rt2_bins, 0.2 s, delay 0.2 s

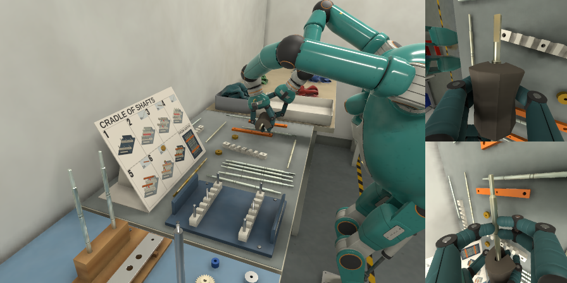R 489 -104 128, 56 3 -83, -83 -1 -56, 3, tips 0 -11 129, 12 9 130, -12 10 130. L 474 4 100, -35 0 -94, 94 0 -35, 11, tips 0 15 146, 12 -14 147, -12 -12 147. Base. Camera 288 1088 554, 33 -84 -43, -93 -37 1

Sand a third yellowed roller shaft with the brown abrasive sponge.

0 128 128 128 129 142 128 254 128 128 128 128 128 128 128 128 128 130 152 128 128 115 128 254 128 128 128 128 128 128 128 128 128 128 128 128
